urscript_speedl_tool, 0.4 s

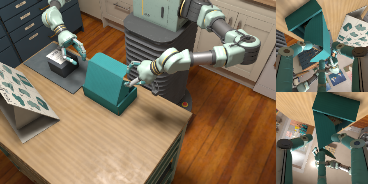R -288 850 920, 57 55 -61, 78 -14 61, 50, tips 0 -33 147, 29 17 147, -29 17 147. L -38 806 741, -65 71 28, -49 -11 -87, 52, tips 0 34 147, 29 -17 147, -29 -17 147. Base. Camera 1031, -1 77 64, 100 1 0

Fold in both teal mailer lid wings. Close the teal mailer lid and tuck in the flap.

speedl(in_tool([0.000, 0.001, 0.000, 0.00, 0.00, 0.00]), a=5) # right
rq_move(165) # right
set_thumb([0.000, 0.000, 0.000]) # right
set_index([0.000, 0.000, 0.000]) # right
set_middle([0.000, 0.000, 0.000]) # right
speedl(in_tool([-0.099, 0.009, 0.009, 0.20, 0.51, 0.81]), a=5) # left
rq_move(162) # left
set_thumb([0.000, 0.000, 0.000]) # left
set_index([0.000, 0.000, 0.000]) # left
set_middle([0.000, 0.000, 0.000]) # left
set_base([0.000, 0.000, 0.000])
